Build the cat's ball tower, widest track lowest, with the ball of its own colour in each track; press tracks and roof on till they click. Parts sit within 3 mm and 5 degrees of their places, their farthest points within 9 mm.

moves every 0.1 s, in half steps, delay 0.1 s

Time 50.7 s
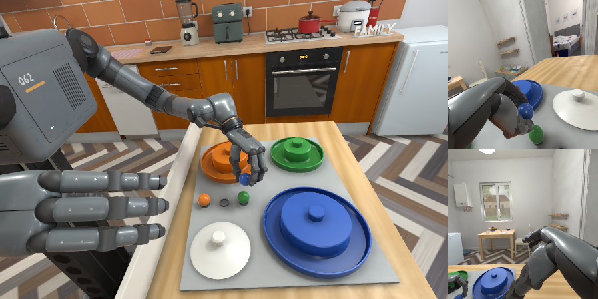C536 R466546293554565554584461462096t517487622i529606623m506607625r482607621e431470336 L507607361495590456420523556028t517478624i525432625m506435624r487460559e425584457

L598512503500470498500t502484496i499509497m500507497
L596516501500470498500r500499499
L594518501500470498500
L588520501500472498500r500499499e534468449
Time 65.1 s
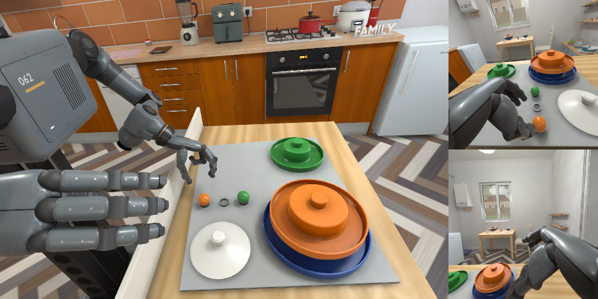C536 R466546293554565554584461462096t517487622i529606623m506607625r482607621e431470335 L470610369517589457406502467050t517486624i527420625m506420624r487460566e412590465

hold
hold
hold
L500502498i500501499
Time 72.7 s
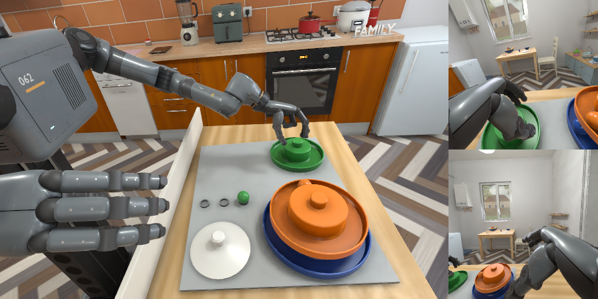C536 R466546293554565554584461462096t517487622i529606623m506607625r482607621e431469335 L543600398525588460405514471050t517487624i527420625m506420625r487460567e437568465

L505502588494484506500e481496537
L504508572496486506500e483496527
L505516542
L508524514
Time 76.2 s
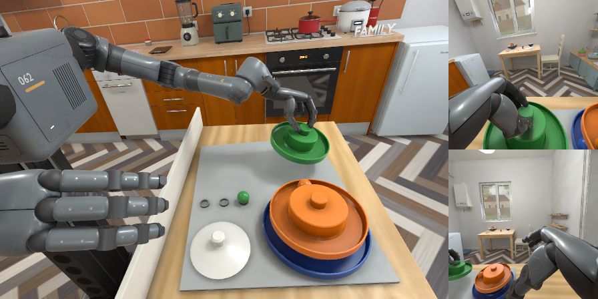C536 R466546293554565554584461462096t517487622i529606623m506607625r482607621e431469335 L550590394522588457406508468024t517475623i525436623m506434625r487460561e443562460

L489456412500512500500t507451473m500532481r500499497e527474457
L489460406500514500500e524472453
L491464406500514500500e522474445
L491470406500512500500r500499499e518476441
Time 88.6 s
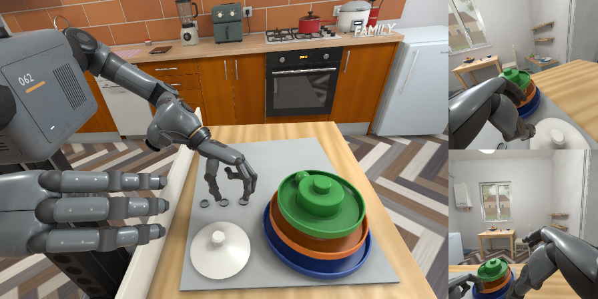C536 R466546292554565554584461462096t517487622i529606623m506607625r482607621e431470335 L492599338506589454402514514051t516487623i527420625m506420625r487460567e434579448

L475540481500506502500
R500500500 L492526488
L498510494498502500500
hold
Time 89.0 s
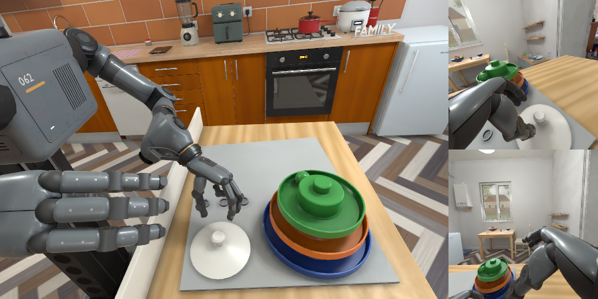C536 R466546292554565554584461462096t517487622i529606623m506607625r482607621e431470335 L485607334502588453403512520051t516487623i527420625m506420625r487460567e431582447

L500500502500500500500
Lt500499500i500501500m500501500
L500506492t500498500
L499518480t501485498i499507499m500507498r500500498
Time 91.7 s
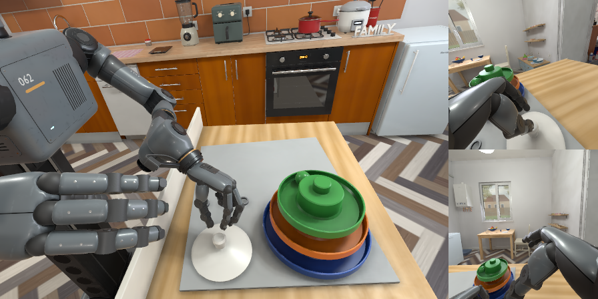C536 R466546292554565554584461462096t517487622i529606623m506607625r482607621e431470335 L488602326504587452403514518016t517475623i524447624m506437624r487460567e433581439

R502500502 L544402508500490502500t499501502m500502502r500500501e537460485
R502500500 L554410508502490502500t500505503m500499503r500500501e548440490
L566418510502490500500t500498501m500503501e548430494
L579430513500490500500t500495500m500505500e538440489
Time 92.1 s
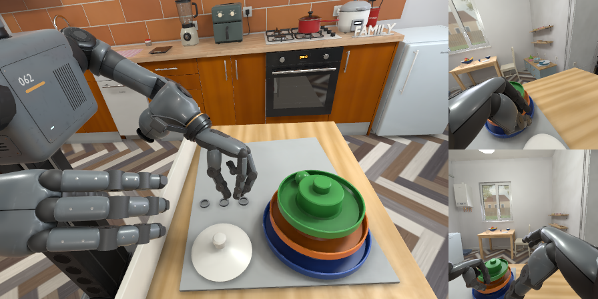C536 R466546292554565554584461462096t517487622i529606623m506607625r482607621e430470336 L499582328507588453401514511007t517469623i524449625m506443624r487460567e442571437

R498502500 L585446515500490502500t500495500m500505500e527452483
L595458517500490500500t500495500m500504500
L599470515500492500500t500496500e521450479
L601480515500492500500t500496500e523438481
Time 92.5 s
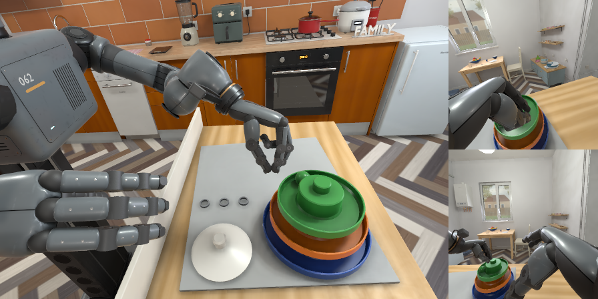C536 R466546293554565554584461462096t517487622i529606623m506607625r482607621e431470336 L519571332510588454401513503000t517463623i524449625m506448625r487460567e449559434

L601488519500490500500t500495500m500501500e519444473
L593494519500490500500t502487495i499507497m500507497r500500499e511458464
R500498500 L576504513500492498500t505467482i499518491m500516490r500500497
L546518506500496498500t505467482i498519491m500516490
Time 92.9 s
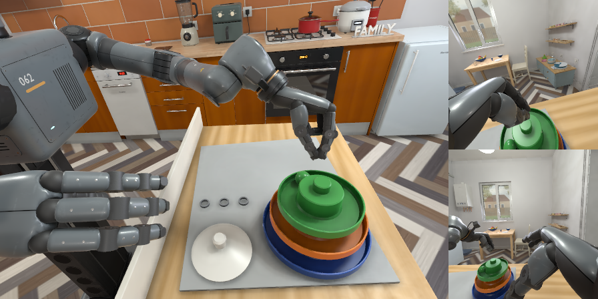C536 R466546293554565554584461462096t517487622i529606623m506607625r482607621e431470335 L540568335512588455401512497000t517458623i524449625m506451624r487460566e453547427

L522526503t504476489i499514494m500510494r500500497
L506516502t502486493i499510496m500505497r500500497
L500506502t501494497i500506498m500501500r500500497
Lt500501499i500501499m500498501r500500497
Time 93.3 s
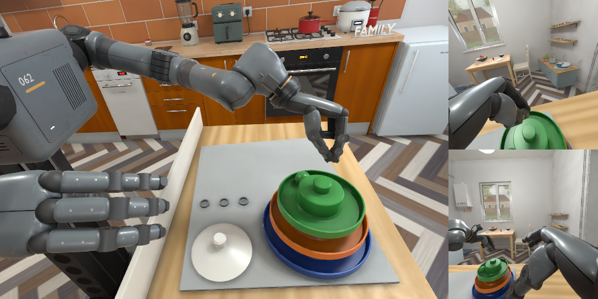C536 R466546292554565554584461462096t517487622i529606623m506607625r482607621e431470336 L544572336513588455401512496000t516457622i524448625m506452623r487460562e452546423

Lt500502500m500497501r500500497
L492502498t500502500i500499500m500496501
L472506499500506500500t499511501i501489502m500487502r500500502
L448512500500512500500t499523501i502477502m500476502r500500506
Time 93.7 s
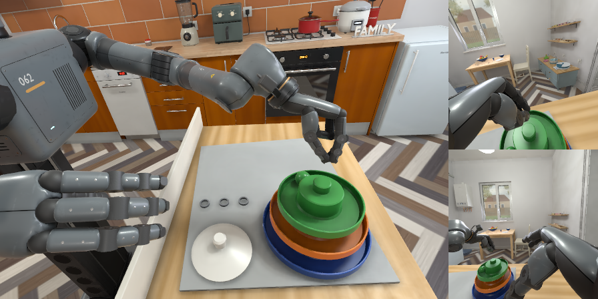C536 R466546292554565554584461462096t517487622i529606623m506607625r482607621e431470336 L543572336513588454401512496000t516460622i524447625m506448624r487460559e452547424

L424524501500516500500t500526501i502474500m500473501
L408534499500520500500i502481499r500500505e488546558
L402542497500522500500m500491499e484544559
L402550495500524500500e480544553
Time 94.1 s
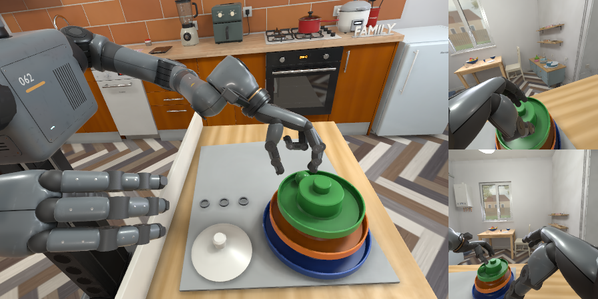C536 R466546293554565554584461462096t517487622i529606623m506607625r482607621e431470335 L525578336507588453401513509049t516486623i526421625m506421626r487460566e450555435

L404554495500524502500
L404558495500524502500t501500500i500500499
L408560497500524500500t501499500i500501499
L414562495500524502500m500501500
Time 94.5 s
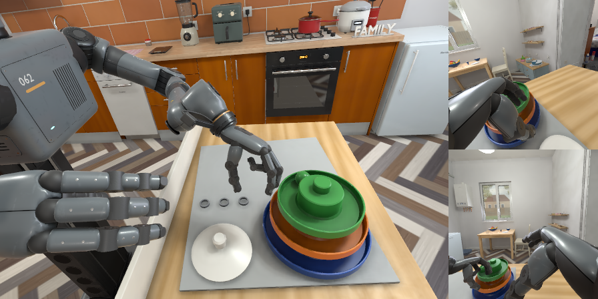C536 R466546292554565554584461462096t517487622i529606623m506607625r482607621e431470336 L504590335499588453404513526052t516488623i527419625m506419625r487460567e445565445

L424566493500522502500e477526525
L438566490500518500500
L462556487500512500500
L482536487
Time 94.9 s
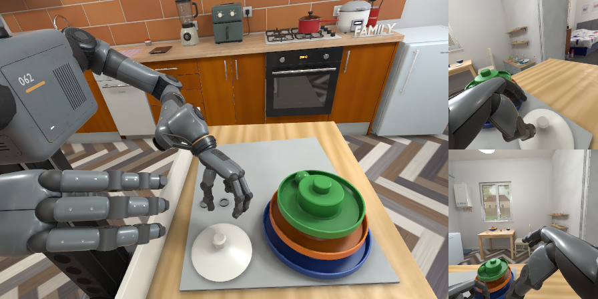C536 R466546293554565554584461462096t517487622i529606623m506607625r482607621e431470336 L488604333492588453409513540050t517487623i527420624m506420625r487460567e439573450

L494516494
hold
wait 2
L502500500
L500504496t500498500i500501500m500501499
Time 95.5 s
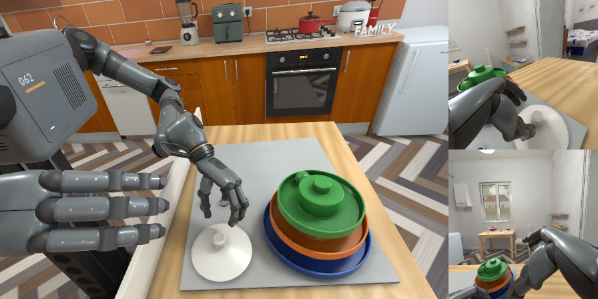C536 R466546293554565554584461462096t517487622i529606623m506607625r482607621e431470336 L487607332491588453410513541050t517487623i527420624m506420625r487460567e438575450

L498516486t501488499i500506500m500506498r500500499
L497528478t500497500i500501500m500502499r500499500
L497534476t500501500i500501500m500500501r500500501
L497532476i500499500m500498501r500500501
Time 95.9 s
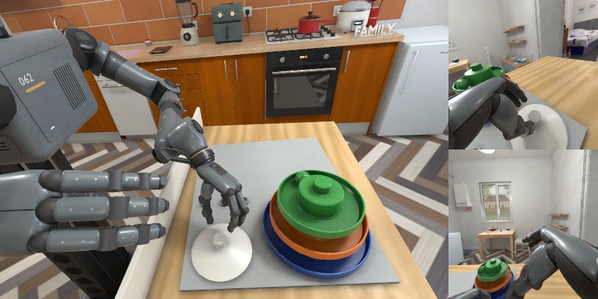C536 R466546293554565554584461462096t517487622i529606623m506607625r482607621e431470336 L487610329491588453410512541040t517480623i526423624m506424623r487460566e437576447

L497528482
L498522488500500500500t500496500i500504500m500504500
L498514492m500505500
L498508496t500495500i500505500m500505500
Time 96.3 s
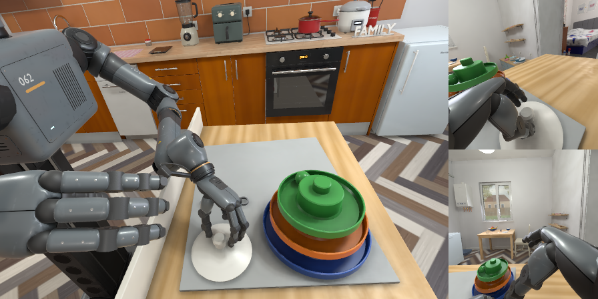C536 R466546292554565554584461462096t517487622i529606623m506607625r482607621e431470336 L486617325491588454410512542044t517484623i526423624m506423625r487460567e435579442

L498504498t500496500i500504500m500505500
Li500504500m500505500
Lt500502500i500504500m500505500
Li500504500m500505500
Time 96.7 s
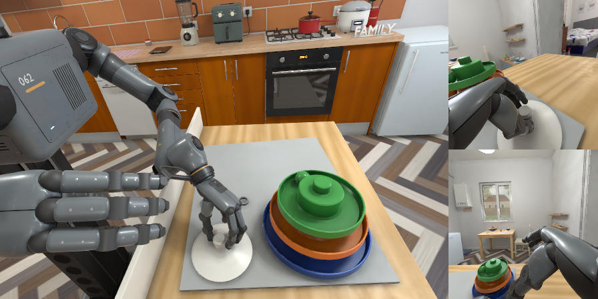C536 R466546292554565554584461462096t517487622i529606623m506607625r482607621e431470336 L486618324491588454410512542033t517479623i526429624m506430625r487460567e435579441

Li500504500m500505500
Li500504500m500505500
L500500500i500504500m500505500
Li500504500m500505500
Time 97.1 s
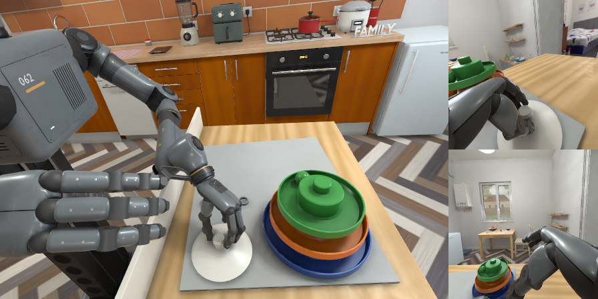C536 R466546292554565554584461462096t517487622i529606623m506607625r482607621e431470336 L486618324491588454410512541030t517481623i525434624m506435625r487460567e435579441

Li500504500m500500499
Li500504500
Lt500492499i500502499m500504498r500500499
Lt502470492i499512495m500515494r500500497
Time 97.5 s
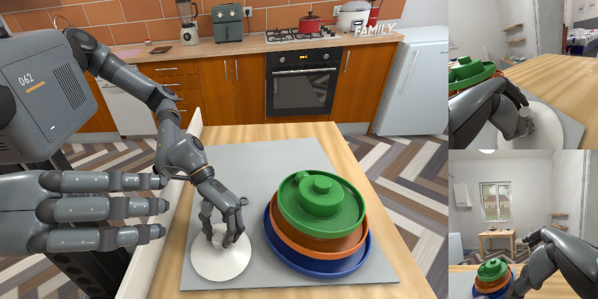C536 R466546292554565554584461462096t517487622i529606623m506607625r482607621e431470336 L486618324491588454410512541029t517482623i525437625m506437624r487460567e435579441

Lt504460487i499518493m500519492
Lt504461486r500500497
Lt505459484i498519492m500519490r500500497
Lt505459483i498520491m500520489r500500497
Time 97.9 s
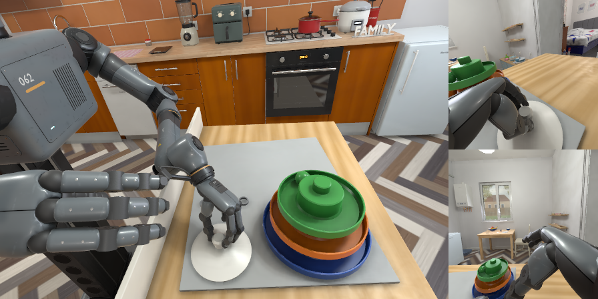C536 R466546292554565554584461462096t517487622i529606623m506607625r482607621e431470336 L486618324491588454410512541023t517478623i525438624m506439624r487460564e435579441

L500492500t505458482i498521491m500521489r500500497
L502470500t505457482i498522491m500522489r500500497
L506444502500496500500t505456480m500522488e518478505
L510416504500486500500t505455480r500499497e520476501
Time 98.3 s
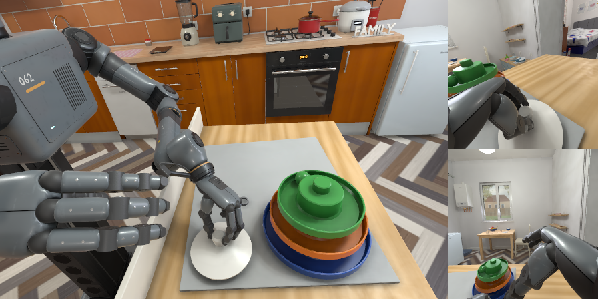C536 R466546292554565554584461462096t517487622i529606623m506607625r482607621e431470336 L486614324491588454410512541023t517478623i525438624m506440624r487460560e436578442

L518402505500478500500t507450475i498525489m500525486e520478493
L524396505500476500500t507447472i498527487m500527484e522474485
L532398507500474500500r500499499e523468479
L544400509500474500500e527462475
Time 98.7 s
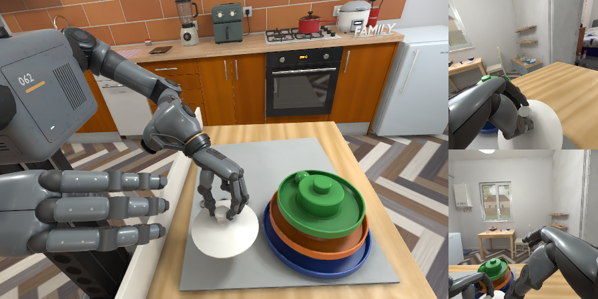C536 R466546292554565554584461462096t517487622i529606623m506607625r482607621e431470336 L491592325498588453404512526023t516478623i525438624m506439624r487459557e440573440

L558410510500474500500r500499499
L575426516500474500500
L585448517500474500500e531442483
L597470521500474500500e530440485
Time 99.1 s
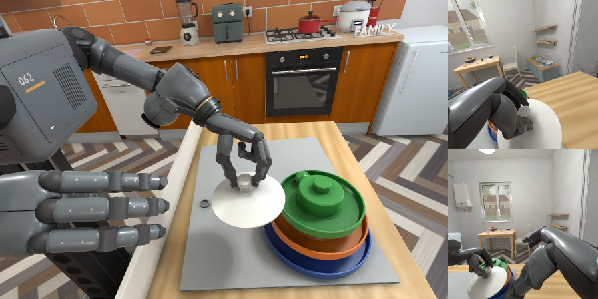C536 R466546292554565554584461462096t517487622i529606623m506607625r482607621e431470335 L506575328507588453401512506023t515478623i525439624m506439624r486457556e446565435

L605486523500474500500t510447471e517456475
L605500523500474500500e511466464
L603502521500476498500
L593500519500478498500
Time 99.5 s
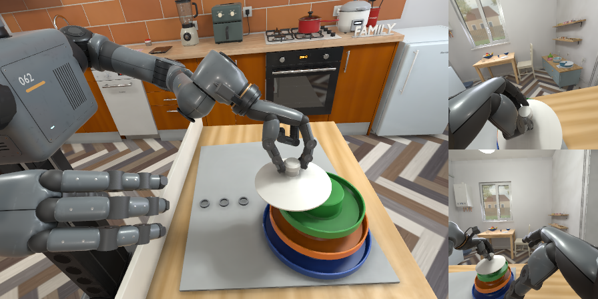C536 R466546293554565554584461462096t517487622i529606623m506607625r482607621e431469336 L529572333516588456402511486022t516478623i525438624m506439624r486457556e451553429

L575500516500480498500
L548512510500488498500
L524520505
hold
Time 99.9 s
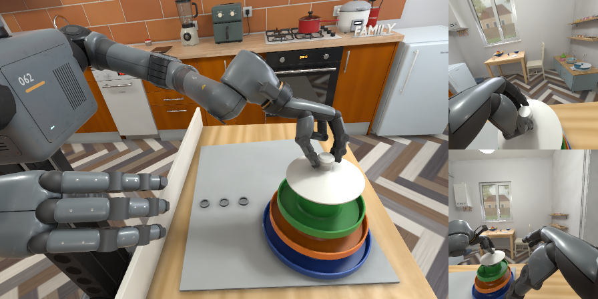C536 R466546292554565554584461462096t517487622i529606623m506607625r482607621e431469336 L544573336521588458404512475022t516478623i525438624m506440624r486457556e451548420

L500504500
hold
hold
L500502500500500502500
L500506504500500506500
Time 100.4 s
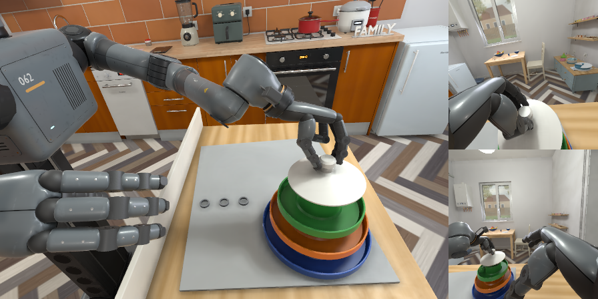C536 R466546292554565554584461462096t517487622i529606623m506607625r482607621e431469335 L544574336522588458404512475022t516478623i525438624m506440624r486457556e451548419

L502512506502500506500
L500522504
L500528500
L500532500
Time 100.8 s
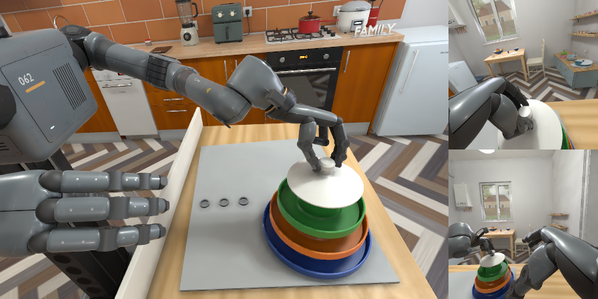C536 R466546292554565554584461462096t517487622i529606623m506607625r482607621e431469335 L544577337519589459403509476022t516478623i525438624m506440624r486457556e450548418

L500534502
L500536502
L500544502500500502500
L502554502
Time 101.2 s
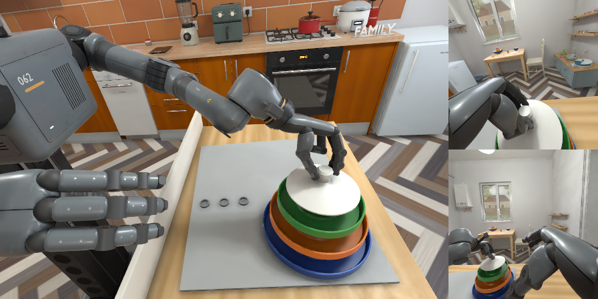C536 R466546293554565554584461462096t517487622i529606623m506607625r482607621e431469335 L544582337520589458403510476022t517477623i525438624m506440624r486457556e449551418

L506552500
Lt507450472m500524486
L502548502
hold
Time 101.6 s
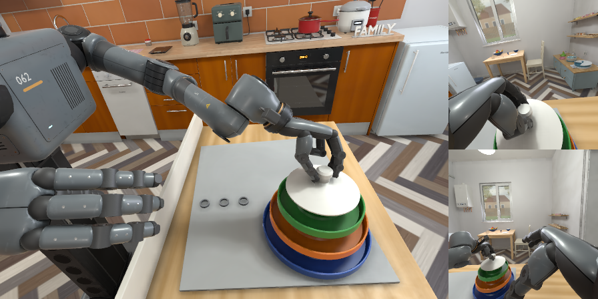C536 R465546293554565554584461462096t517487622i529606623m506607625r482607621e431469335 L544584337522588458404512476019t517475622i525438624m506441622r486457556e449552417

hold
hold
L502532502t504467488i499517494m500515494
L502518500t501494499i500503499m500503499
L502508500t500501500i500499500m500499500
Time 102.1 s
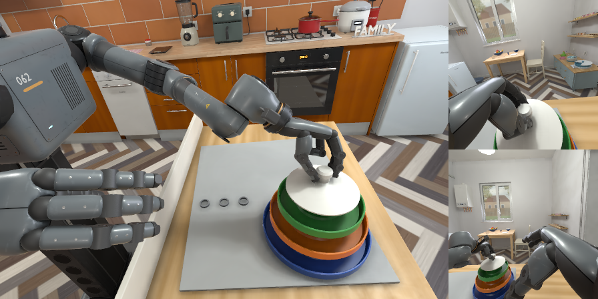C536 R465546293554565554584461462096t517487622i529606623m506607625r482607621e431470335 L544584337521588458404512476020t516475622i525437624m506441622r486457556e449552417

L500500500t500501500i500499500
L500496500t500501500i500498500m500497501
L500490500t500501500i500498500m500497501
L498472500t501505500i501492500m500490501r500501503
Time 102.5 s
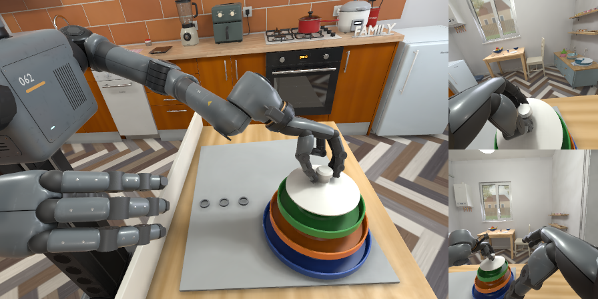C536 R466546292554565554584461462096t517487622i529606623m506607625r482607621e431470336 L544584337519589459403509476025t516478623i525435624m506440622r486457556e449551417

L500452506t501509500i501487500m500481501r500502506
L503444520t501515500i502483500m500476501r500502508
L507446538t500515500i502482500m500480501
L514458566t500509501r500500504e514494556
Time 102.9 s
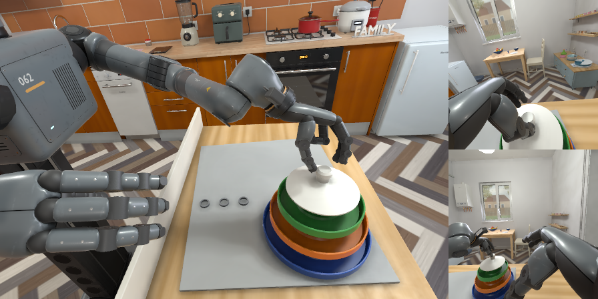C536 R466546292554565554584461462096t517487622i529606623m506607625r482607621e431469336 L544575338519589459403509476050t517488623i526422624m506421624r487459562e450549419

L521474589e510502572
L523480599r500500502e506506572
L521482593e502504564
L516486571e500500550
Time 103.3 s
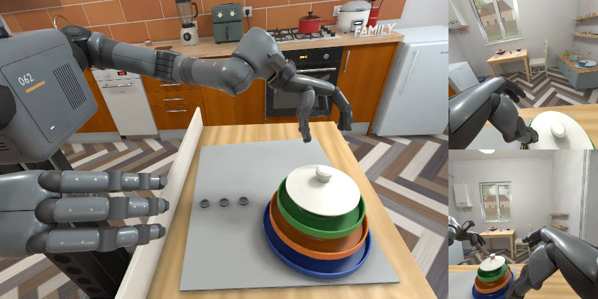C536 R466546293554565554584461462096t517487622i529606623m506607625r482607621e431470336 L548568356519589459403509475070t517497624i528410624m506410624r487460566e453549433

L510490548
L505494522
hold
hold
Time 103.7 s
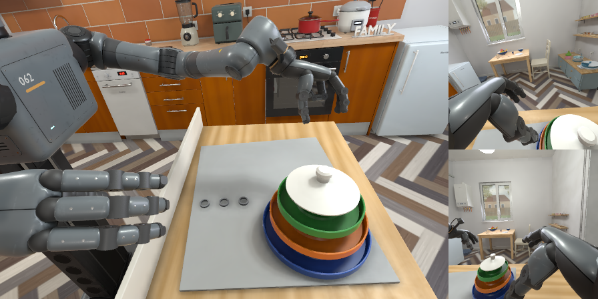C536 R466546293554565554584461462096t517487622i529606623m506607625r482607621e431469336 L551565368518589459403509476070t517497624i528410624m506410624r487460567e453549441

hold
hold
hold
hold
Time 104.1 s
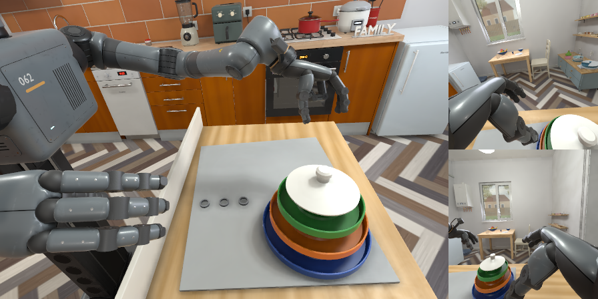C536 R466546292554565554584461462096t517487622i529606623m506607625r482607621e431469336 L551565367518589459403509476070t517497624i528410624m506410624r487460567e453549441

hold
hold
hold
hold
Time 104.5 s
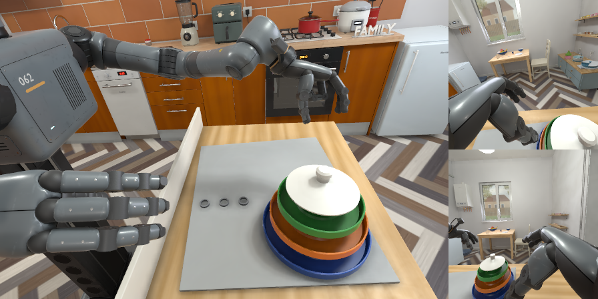C536 R466546292554565554584461462096t517487622i529606623m506607625r482607621e431469336 L551565367518589459403509476070t517497624i528410624m506410624r487460567e453549441

done
